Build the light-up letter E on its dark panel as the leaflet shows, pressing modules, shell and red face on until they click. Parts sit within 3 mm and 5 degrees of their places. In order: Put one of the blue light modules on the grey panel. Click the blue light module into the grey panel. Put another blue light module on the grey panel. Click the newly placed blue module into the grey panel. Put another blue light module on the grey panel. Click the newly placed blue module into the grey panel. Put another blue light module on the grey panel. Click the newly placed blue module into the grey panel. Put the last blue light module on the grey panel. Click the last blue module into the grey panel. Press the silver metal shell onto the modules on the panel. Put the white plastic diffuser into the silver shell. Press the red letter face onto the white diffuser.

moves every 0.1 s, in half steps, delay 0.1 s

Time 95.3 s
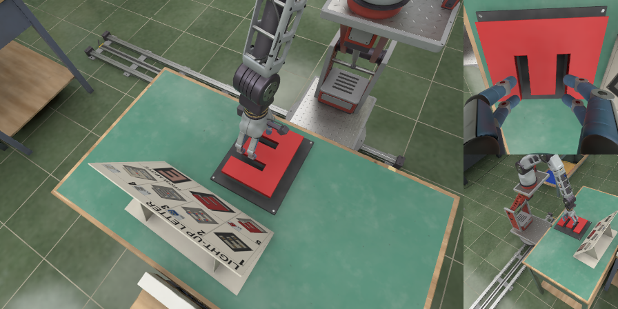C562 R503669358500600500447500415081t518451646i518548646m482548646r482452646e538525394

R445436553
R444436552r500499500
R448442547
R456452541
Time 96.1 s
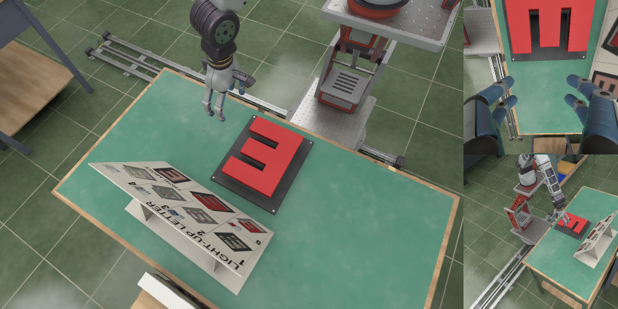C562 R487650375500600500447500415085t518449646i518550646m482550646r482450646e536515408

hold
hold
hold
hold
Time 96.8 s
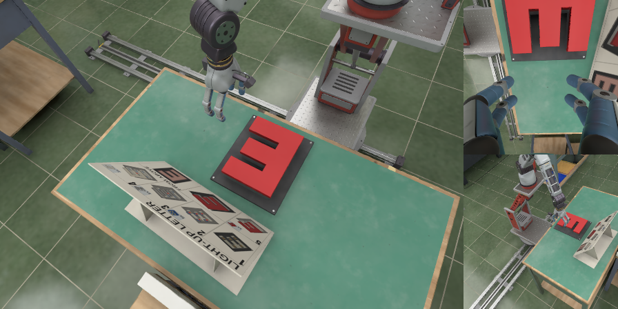C562 R487650375500600500447500415085t518449646i518550646m482550646r482450646e536515408

done
